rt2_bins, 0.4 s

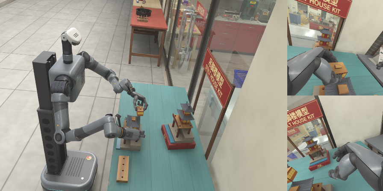R 576 -334 280, 24 78 -58, 96 -29 1, 39, tips 16 19 124, 26 74 124, 6 74 125, -13 40 67. L 576 -94 278, 13 -78 -61, -99 -17 0, 37, tips 17 -19 123, 26 -72 125, 6 -72 124, -13 -42 57. Base. Camera 561 -1429 1273, 2 84 -55, 99 5 11

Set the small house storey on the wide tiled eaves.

0 128 128 128 128 128 128 152 128 128 128 128 128 128 128 128 128 128 128 128 102 104 118 128 126 108 196 128 128 128 128 128 128 128 128 128 128 128 128 128 128 128
